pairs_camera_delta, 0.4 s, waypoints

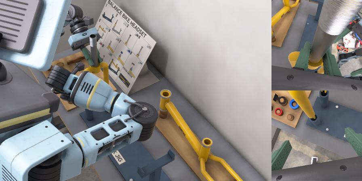R -221 21 1397, 16 29 94, 93 29 -24, 110. L -156 -113 1400, 44 90 -5, -83 39 -40, 25. Base. Camera 1276, 2 -69 -73

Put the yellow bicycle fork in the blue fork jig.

R: position x=+0 y=+0 z=+0 | L: position x=+0 y=+39 z=+45 rotation rx=+0.3 ry=+0.6 rz=+0.0 grip=-25 | base forward=+0 left=+0 turn_left=+0.0
